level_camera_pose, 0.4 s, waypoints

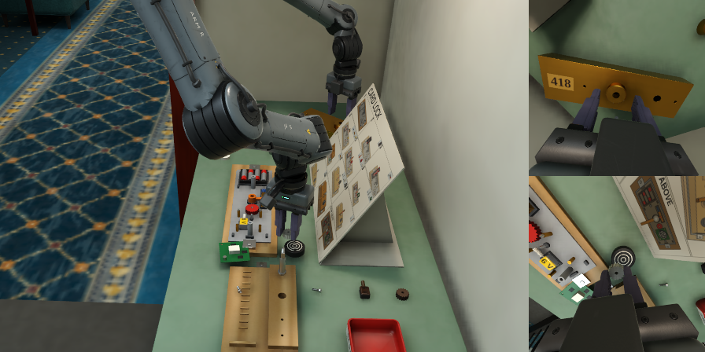R 69 780 980, 0 100 0, 92 0 -40, 24. L 250 756 1532, 1 100 0, -76 0 65, 55. Base. Camera 849, 1 54 84, 100 -2 0
R517695495500600500592500460024 L562689633501600500424500565055 B500500500

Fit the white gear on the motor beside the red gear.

R502693514500600500587500451020
